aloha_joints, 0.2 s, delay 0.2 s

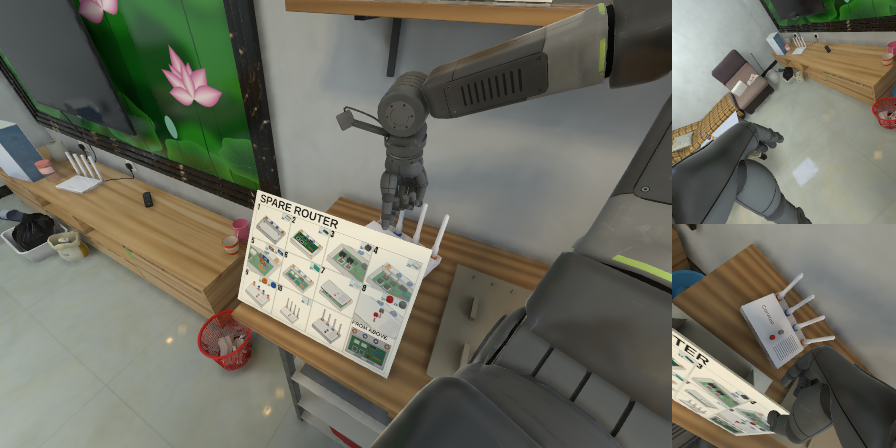R joints -3 132 -6 118 114 -68 88, 315 -400 290, -26 38 -89, 35 -82 -45, 21, tips 15 22 124, 15 72 125, 7 43 74, -10 40 66, -21 39 60. L joints 55 111 -19 125 101 -81 36, 295 418 425, 0 0 -100, -98 -17 0, 96, tips 15 12 123, 21 -106 124, 4 -106 125, -13 -107 122, -28 -104 102. Torso joints 319. Base. Head -39 40. Camera 66 -54 639, 58 -48 -66, -63 -77 1
[0.964, 1.936, -0.326, 2.179, 1.765, -1.417, 0.623, 1.00, 0.015, 0.012, 0.123, 0.021, -0.106, 0.124, 0.004, -0.106, 0.125, -0.013, -0.107, 0.122, -0.028, -0.104, 0.102, -0.044, 2.296, -0.100, 2.063, 1.986, -1.190, 1.528, 0.22, 0.015, 0.022, 0.124, 0.015, 0.072, 0.125, 0.007, 0.043, 0.074, -0.010, 0.040, 0.066, -0.021, 0.039, 0.060, 0.319, 0.000, 0.000, 0.000, -0.686, 0.700]

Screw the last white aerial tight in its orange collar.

[0.964, 1.936, -0.326, 2.179, 1.764, -1.417, 0.623, 1.00, 0.015, 0.012, 0.123, 0.021, -0.106, 0.124, 0.004, -0.106, 0.125, -0.013, -0.107, 0.122, -0.028, -0.104, 0.102, -0.052, 2.295, -0.103, 2.076, 1.975, -1.176, 1.544, 0.23, 0.015, 0.022, 0.124, 0.015, 0.072, 0.125, 0.007, 0.043, 0.074, -0.010, 0.041, 0.066, -0.021, 0.039, 0.060, 0.319, 0.000, 0.000, 0.000, -0.686, 0.700]
